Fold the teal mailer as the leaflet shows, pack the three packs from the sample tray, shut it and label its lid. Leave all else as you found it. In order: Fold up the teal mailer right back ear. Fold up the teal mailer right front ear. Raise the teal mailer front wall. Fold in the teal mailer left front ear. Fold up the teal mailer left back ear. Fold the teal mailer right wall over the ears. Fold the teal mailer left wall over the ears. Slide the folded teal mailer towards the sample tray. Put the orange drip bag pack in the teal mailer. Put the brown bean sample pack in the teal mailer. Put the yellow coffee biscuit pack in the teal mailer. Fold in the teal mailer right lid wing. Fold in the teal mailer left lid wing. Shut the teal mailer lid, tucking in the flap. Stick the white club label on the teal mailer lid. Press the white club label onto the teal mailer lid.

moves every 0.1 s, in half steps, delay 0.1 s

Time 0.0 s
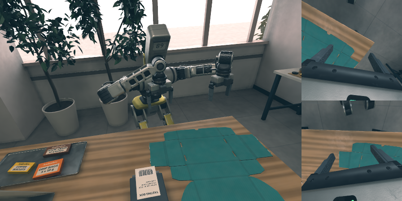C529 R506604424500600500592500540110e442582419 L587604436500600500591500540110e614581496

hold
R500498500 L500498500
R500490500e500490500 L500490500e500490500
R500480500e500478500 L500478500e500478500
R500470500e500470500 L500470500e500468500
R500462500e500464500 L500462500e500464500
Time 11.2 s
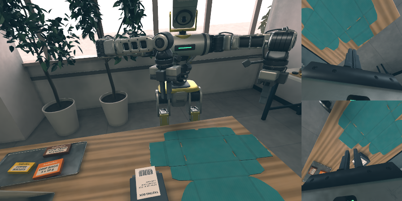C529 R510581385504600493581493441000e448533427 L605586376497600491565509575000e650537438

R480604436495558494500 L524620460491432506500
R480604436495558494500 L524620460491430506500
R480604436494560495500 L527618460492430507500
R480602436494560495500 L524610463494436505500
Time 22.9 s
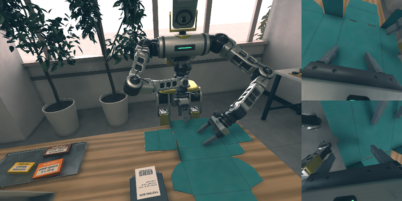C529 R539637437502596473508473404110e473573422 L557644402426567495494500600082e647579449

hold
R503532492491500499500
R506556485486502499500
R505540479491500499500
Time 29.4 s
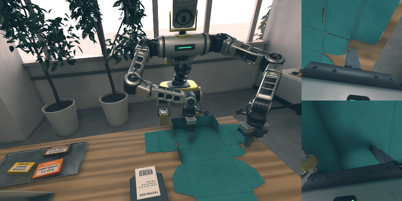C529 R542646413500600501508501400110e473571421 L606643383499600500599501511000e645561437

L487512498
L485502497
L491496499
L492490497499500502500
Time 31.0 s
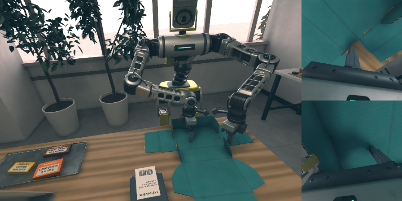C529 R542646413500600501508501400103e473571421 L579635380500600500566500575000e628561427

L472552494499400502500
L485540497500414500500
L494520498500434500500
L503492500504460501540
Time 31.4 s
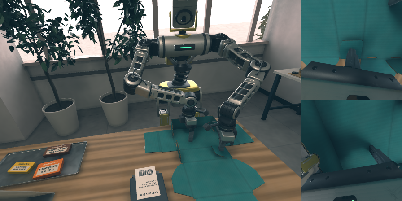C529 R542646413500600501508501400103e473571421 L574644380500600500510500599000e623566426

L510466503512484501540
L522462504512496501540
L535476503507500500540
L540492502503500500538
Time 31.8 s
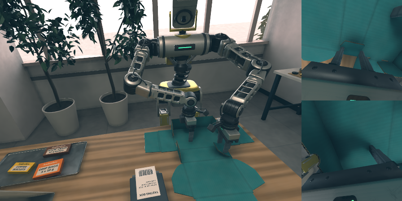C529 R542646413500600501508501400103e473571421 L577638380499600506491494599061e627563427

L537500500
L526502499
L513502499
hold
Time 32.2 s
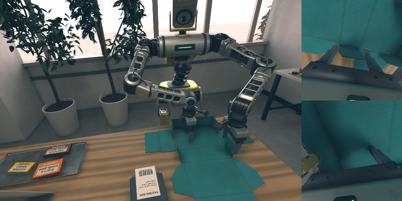C529 R542646413500600501508501400103e473571421 L584637381500600506491494599084e631562428

hold
hold
hold
L500504497
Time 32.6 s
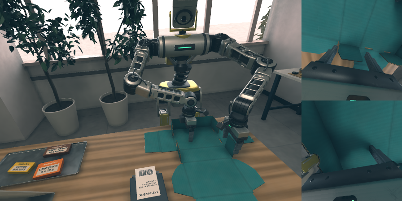C529 R542646413500600501508501400103e473571421 L584637381500600507491493599084e631562428

hold
L500504497
hold
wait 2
L498496506502502501500
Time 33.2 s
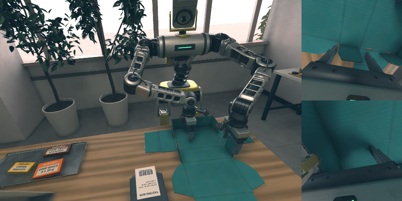C529 R542646413500600501508501400103e473571421 L584637381500600507491493599084e630563428

L497488518
L498474526500502500500
L497466538
L495464551
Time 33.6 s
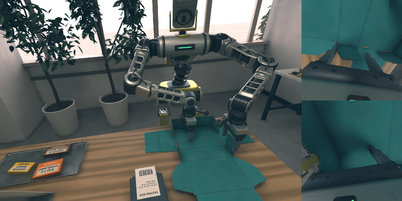C529 R542646413500600501508501400103e473570421 L583633384500600506493494600085e635560430

L495470561503500500487
L496482564504500501500
L496494566507500500486
L498512568
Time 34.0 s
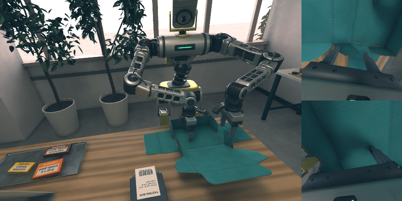C529 R542646413500600501509501400103e473570421 L582625395499600503493497600071e642557433

L497524562
L499526542
hold
L504524508
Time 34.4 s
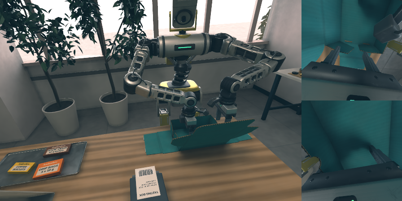C529 R542646413500600501509501400103e473571421 L581625405500600503493497600070e644557435

hold
hold
L501524516509492501500
L500524527506486505492
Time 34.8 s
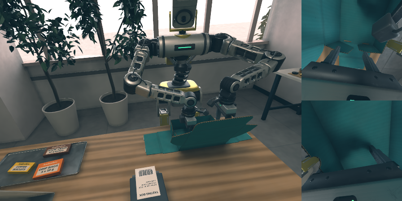C529 R542646413501600501509501400103e473571421 L581625405500600503493497600070e644557435

L501532536501488516500
L500534537493494530500
L501530523489498542500
L498522506490500547500
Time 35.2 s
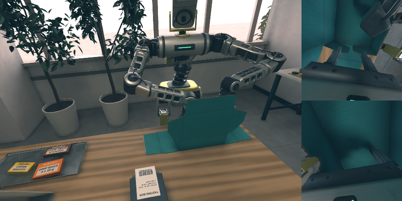C529 R542646413501600501509501400103e473571421 L581629412484599498486500599061e655561446

L491518499494500535500
L481518496500500517506
L476520495503500502500e486506482
L481524496506500492500
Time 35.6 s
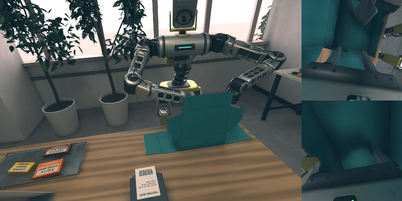C529 R542646413500600501509501400103e473571421 L578628412464593493486502599066e658561450

L489524495508500476500
L496524495507498463500
L499522494504498474500
L502522494503498490500
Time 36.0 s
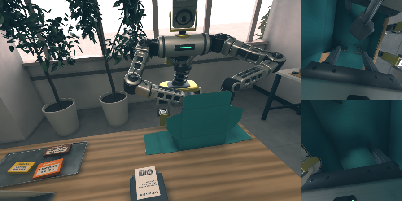C529 R542646413500600501509501400103e473571421 L575629412481598496486501599067e650561442

hold
L502520494
R499512502507500500507
R496494505
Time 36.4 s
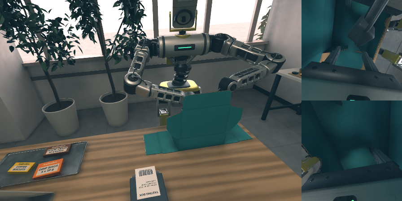C529 R542646413500600501509501400103e473571421 L575629412482598497486501599067e650561441

R495466506
R492426504501494496500
R484402498496492492500e459442492
R464406489498508493500
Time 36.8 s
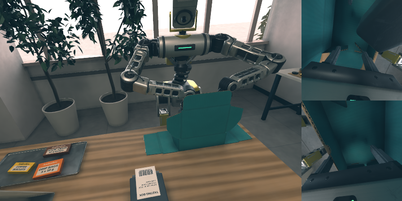C529 R539632414503600501512500401110e467563420 L575629412482598497486500599067e650561441

R445424480501530496500
R415456468502562501500
R388490460504588505460
R375510458504598508460
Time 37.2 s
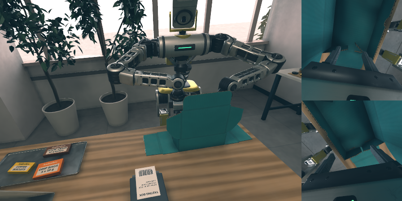C529 R522621408503600499470500405089e451557426 L575629411482598497486501599066e650561441

R372518461502598507460
R374526465502594504460
R375532471502590501460
R376536474502590501463
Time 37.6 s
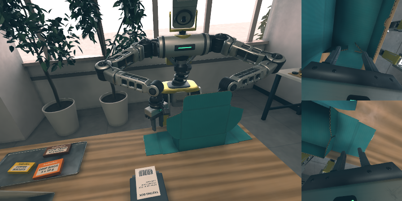C529 R494626400501600500415501448028e435557439 L575629411482598496486501599066e650561441

R386532474499584502500
R429520483499552502500
R476508492
hold
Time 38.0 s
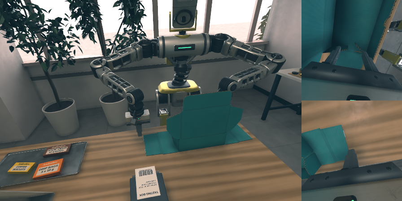C529 R478631397500600500401500486000e429557446 L575629411482598496486501599066e650561441

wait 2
L504520501
hold
R502502497
hold
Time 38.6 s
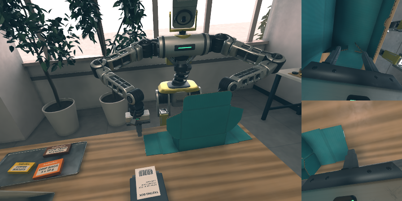C529 R478631397500600500401500486000e429557446 L575629411482598496486501599066e650561441

hold
hold
R502528494e507502490
R503554490
R503560490
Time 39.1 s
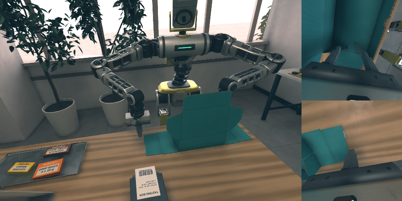C529 R478633396500600500401500486000e430557445 L575629411482598496486501599066e650561441

R502556497
R504544498
R506532499
R512518501
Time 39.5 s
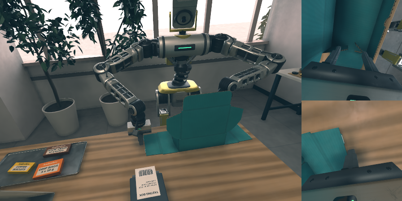C529 R479645395500600500401500485000e434562443 L575629411482598496486501599066e650561441

R516506502
R516500502
R510494500
R507484500
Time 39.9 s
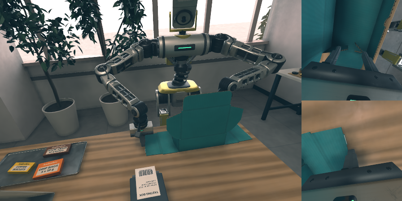C529 R481647396499600500401499486000e434563442 L575629411482598497486501599066e650561441

R510476500
R516470502
R522464501
R530460502
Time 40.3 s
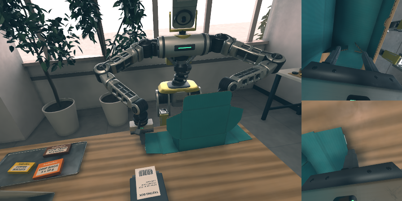C529 R482641396499600500401499486000e433561442 L575629411482598497486501599066e650561441

R535460503501498491500
R538474505508498461500
R532486506512498432500
R525496506512498419500
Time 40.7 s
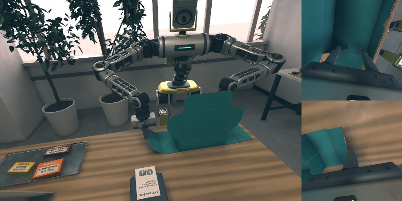C529 R487634396516599503402516486000e430559446 L575629411482598496486501599066e650561441

R519504504510500425500
R518516503508500444500
R519520504505500459500
R530502507499504467500
